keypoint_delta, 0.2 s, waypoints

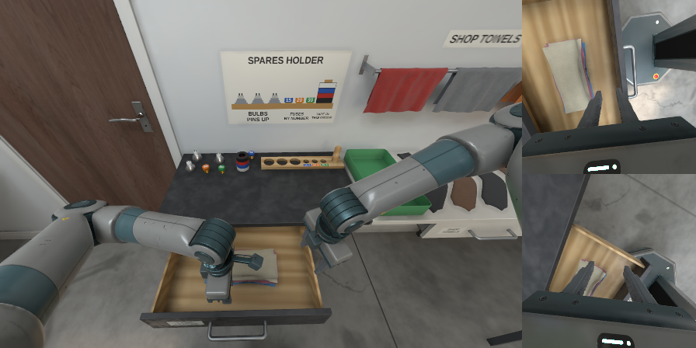R 149 573 272, -5 99 11, 36 12 -92, 70. L -93 622 194, 0 100 -4, 1 -4 -100, 34. Base. Head 0 42. Camera 1434, 0 67 74, 100 0 0

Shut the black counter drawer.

R536483511489504487513499498 L519500480501497491501501491 B500500500
